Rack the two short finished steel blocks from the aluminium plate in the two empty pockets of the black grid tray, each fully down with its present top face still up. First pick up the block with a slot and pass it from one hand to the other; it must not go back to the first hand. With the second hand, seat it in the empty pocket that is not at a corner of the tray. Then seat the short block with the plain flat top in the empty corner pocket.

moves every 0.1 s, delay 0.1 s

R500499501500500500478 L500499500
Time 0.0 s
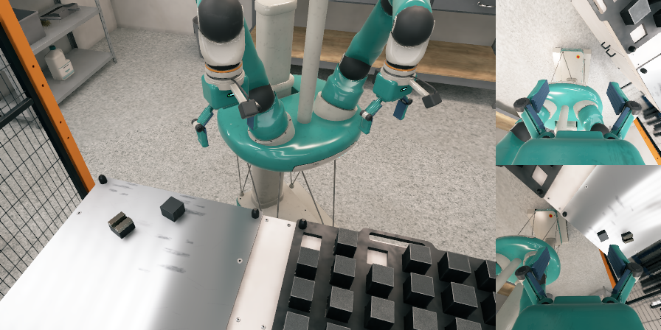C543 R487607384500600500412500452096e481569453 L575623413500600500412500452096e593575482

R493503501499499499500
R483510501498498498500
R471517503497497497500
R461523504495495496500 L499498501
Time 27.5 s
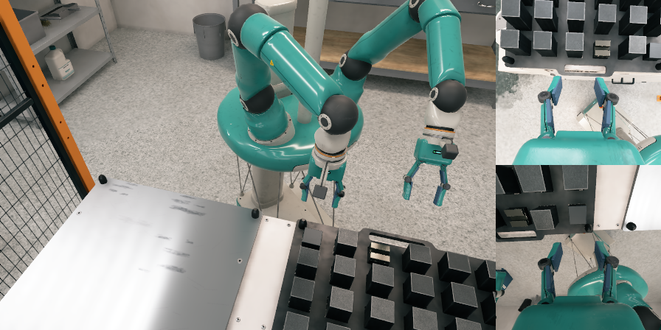C543 R537649379500600501404499528057e497574436 L597653382484582446404500528057e612579481

done
